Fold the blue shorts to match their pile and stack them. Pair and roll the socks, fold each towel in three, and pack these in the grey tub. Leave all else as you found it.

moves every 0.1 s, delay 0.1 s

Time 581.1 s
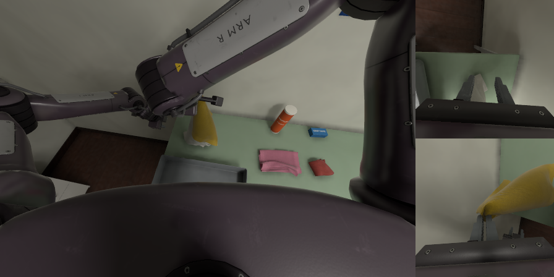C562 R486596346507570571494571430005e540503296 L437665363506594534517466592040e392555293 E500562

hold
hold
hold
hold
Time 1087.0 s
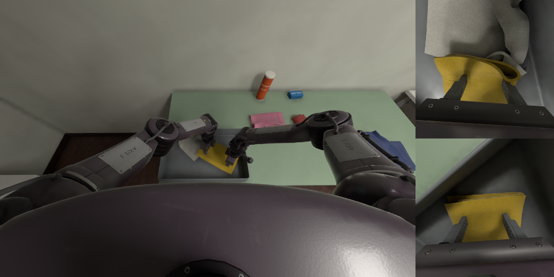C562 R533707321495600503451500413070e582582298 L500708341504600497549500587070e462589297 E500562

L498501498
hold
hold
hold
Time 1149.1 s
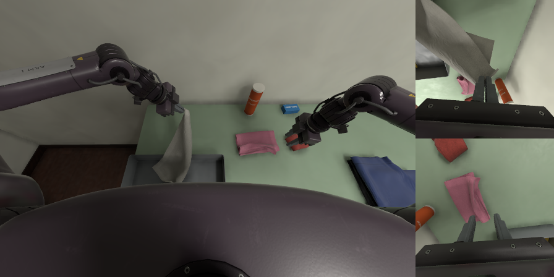C562 R585634319486599508488506401036e628548250 L471618347538589525499473596002e384544287 E500562

R499500499
hold
hold
R497500502500498503500 L505499498499500500500
R493501506499495507500 L511499498499500501500
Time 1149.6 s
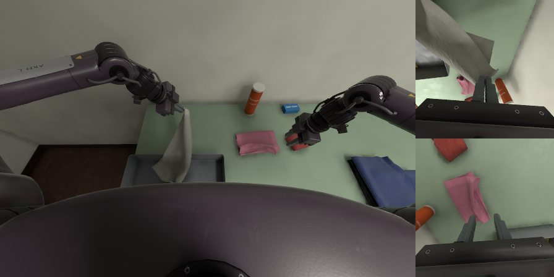C562 R585634319486599508489506401036e628548250 L471618347538589525499473596002e385543288 E500562

R490502510499493510500 L518498497498500502500
R488503512498491512500 L522497496498499503500
R487504512498491513500 L523496496498499502500
R487504512498491513500 L522497495497500502500
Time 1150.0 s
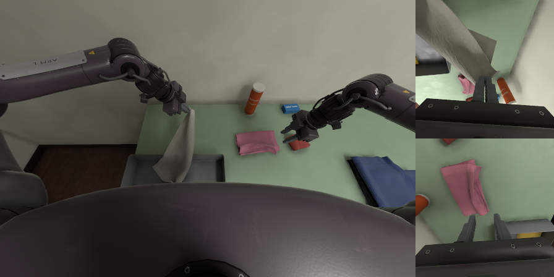C562 R581636324470595503499503400036e627549256 L479617346535591522500476597002e392542295 E500562

R487504511498492512500 L521497492497500502500
R486504511499493512500 L521497492497499501500
R486504510498493512500 L520496492498500501500e520494513
R486503510498493512500e490502527 L520496491498500501500
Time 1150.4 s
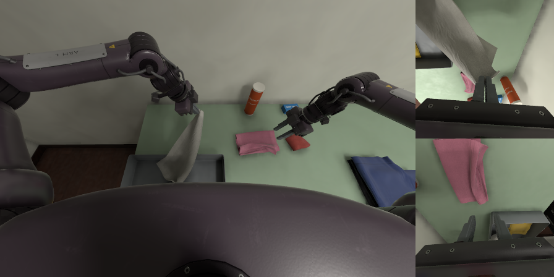C562 R575638329452588495511501401036e624550265 L489616343532593518500481598002e401540301 E500562

R487504510498494511500 L519497490497500501500
R487504510498495510500 L518498490497500501500
R486505510498495510500 L518497489498500501500
R486505510498495511500 L518497487498500500500
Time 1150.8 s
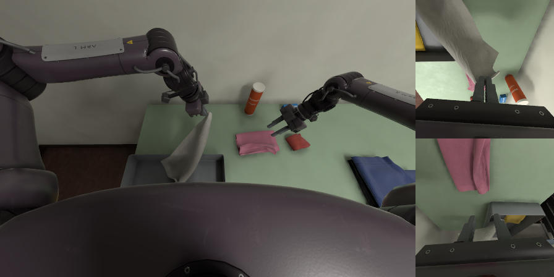C562 R570640334439578487520500402036e619552275 L498615340530594515501484599002e408539305 E500562

R487505509497496510500 L518497485497500500500
R487506508497496510500 L517497484497500500500
R487506508498496510500 L517497483497500500500
R487506508498496509500 L516497481497500499500
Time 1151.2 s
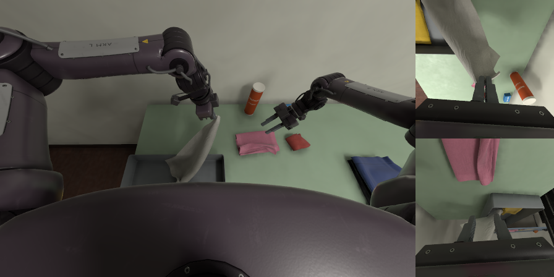C562 R564643339428566479527500404036e610556286 L506614334530595511501488599002e415539308 E500562

R487506508497496509500 L516497480497500499500
R487506507497496508500 L515497480497500499500
R489505505499497506500 L511498484
R492503503499499504500 L507498488498500499500
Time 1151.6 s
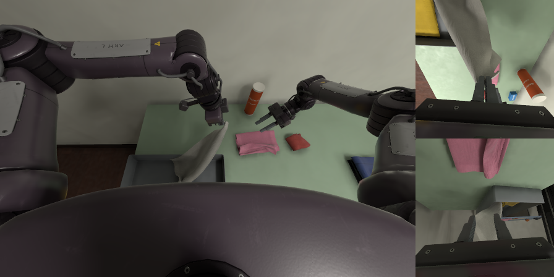C562 R559646343422556472533500406036e598560296 L513613326531595507501492600002e419539309 E500562

R496500500499500502500 L504498492
hold
hold
hold
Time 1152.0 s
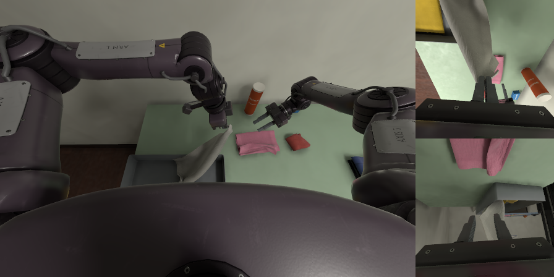C562 R558647344420553471534500406036e596561298 L515613323531595506501493600002e420540309 E500562

hold
hold
R498499497
hold
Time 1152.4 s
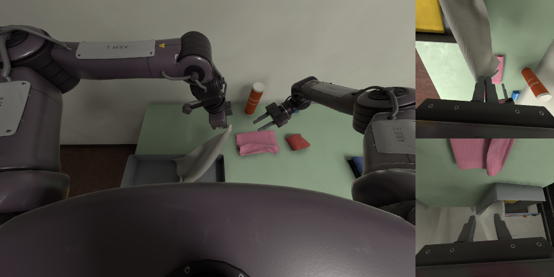C562 R558647344420553471534500406036e597561297 L515613323531595506501494600002e420540309 E500562

R499499497
hold
hold
hold
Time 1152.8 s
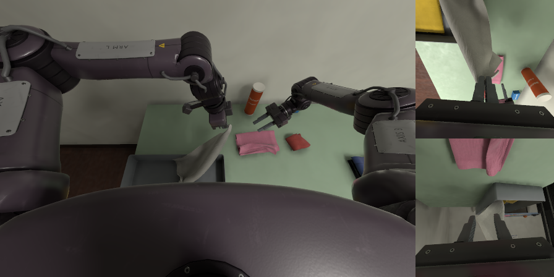C562 R558647343420553471534500406036e597561297 L515613323531595506501493600002e420540309 E500562

hold
hold
hold
hold
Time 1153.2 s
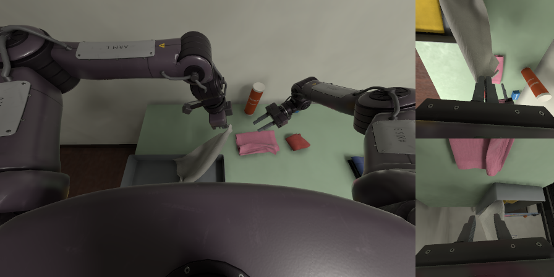C562 R558647343420553471534500406036e597561297 L515613323531595506501493600002e420540309 E500562

hold
hold
hold
hold
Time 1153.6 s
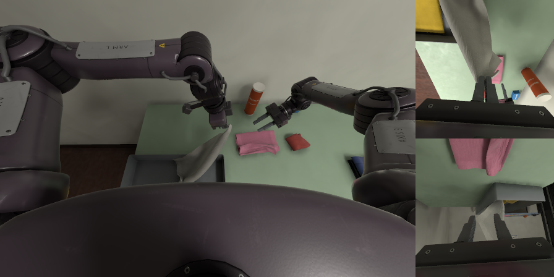C562 R558647343420553471534500406036e597561297 L515613323531595506501493600002e420540309 E500562

hold
hold
hold
hold
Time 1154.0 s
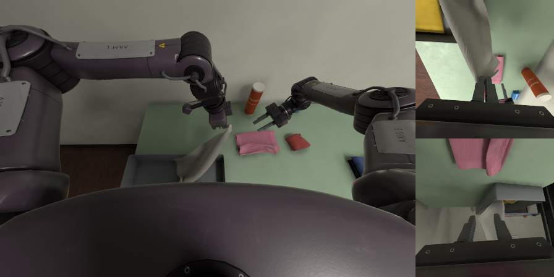C562 R558647343420553471534500406036e597561297 L515613323531595506501493600002e420540309 E500562

hold
hold
R493498498500498500504
R488497498500496501500
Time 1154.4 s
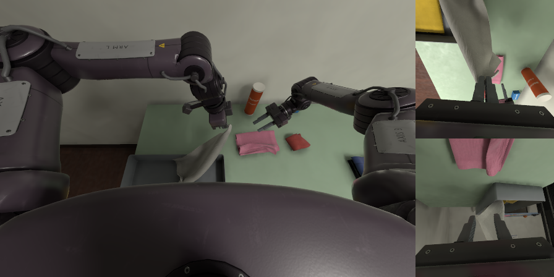C562 R558647343420553471534500406036e596561298 L515613323531595506501493600002e420540309 E500562

R483496498500495501500
R480496498500494500500
R477495498500493500500
R477495498500493500500
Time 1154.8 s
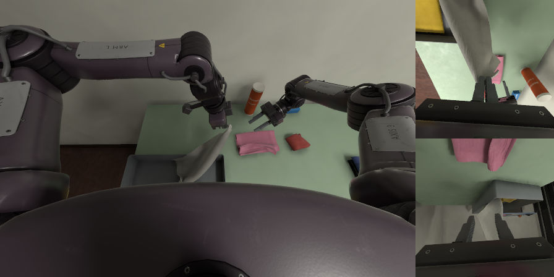C562 R551645343423552464542500409040e591560301 L515613323531595506501493600002e420540309 E500562

R478495498500493501500
R478495498500493501500
R478495498500494501500
R478495497499494500500
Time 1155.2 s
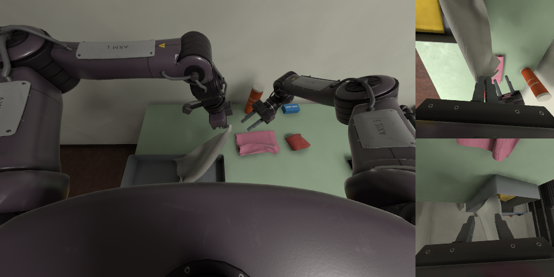C562 R541644343426551456551500414040e584559305 L515613323531595506501493600002e420540309 E500562

R478495497499493500500
R478495498500493501500
R483496498500495501500
R488497498500497500500
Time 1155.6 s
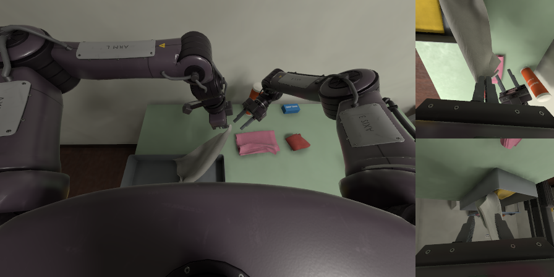C562 R532642343430550448560500420040e576558308 L515613323531595506501493600002e421540309 E500562

R494498498
hold
R500499498500500500500
hold
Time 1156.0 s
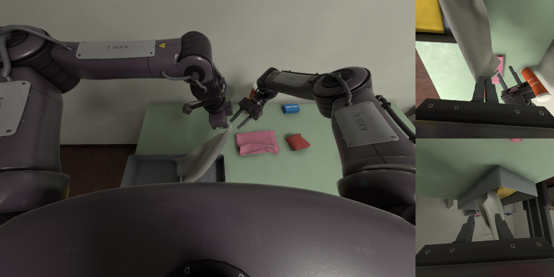C562 R530642343432550447561500421040e575558309 L515613323531595506501493600002e421540309 E500562

hold
hold
hold
R497501496
R495503494
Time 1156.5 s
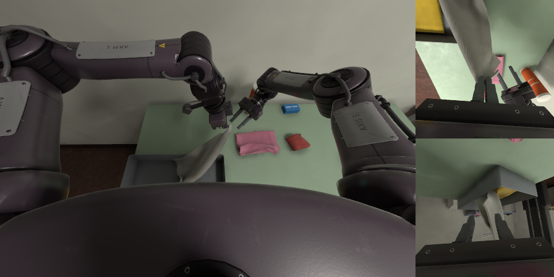C562 R530642343432550447561500421040e575558309 L515613323531595506501493600002e420540309 E500562

R493504491
R492505490
R491507489
R491507489
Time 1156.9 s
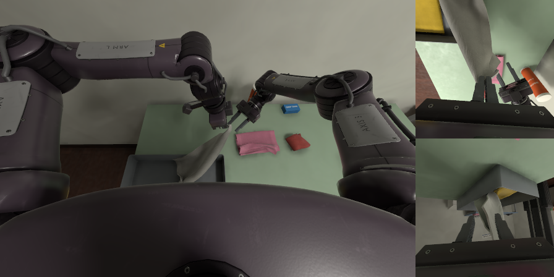C562 R527645340432550447561500421040e577560308 L515613323531595506501493600002e420540309 E500562

R491506490
R492506490
R493505492
R495503494
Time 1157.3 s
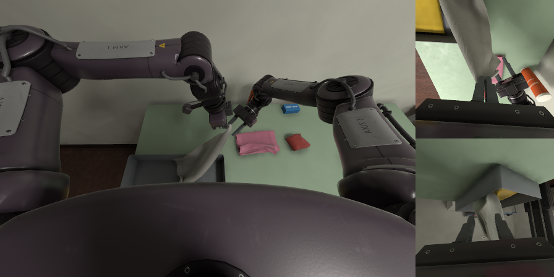C562 R524648336432550447561500421040e578562307 L515613323531595506501493600002e420540309 E500562

hold
R498499497
hold
hold
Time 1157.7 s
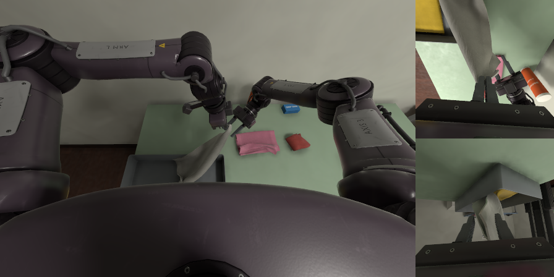C562 R523648336432550447561500421040e579563307 L515613323531595506501493600002e421540309 E500562

hold
hold
R500499498
R501499498
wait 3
